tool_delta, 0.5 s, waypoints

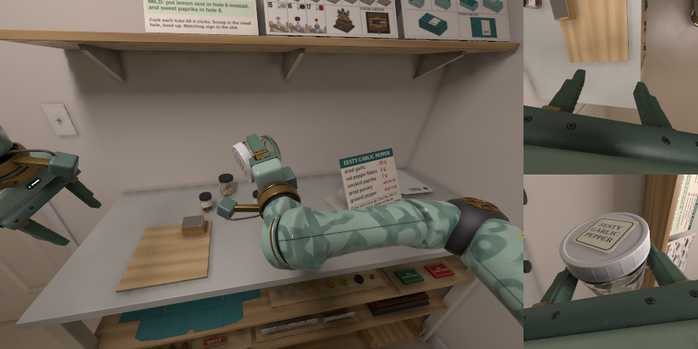R -9 168 384, -26 -15 95, -20 -96 -21, 84. L -341 240 266, 4 95 31, -16 31 -94, 66. Base. Camera 506, 0 48 88, 100 0 0

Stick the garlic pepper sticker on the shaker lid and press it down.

R498517498501500578490 L500503498500500500500 B500500500
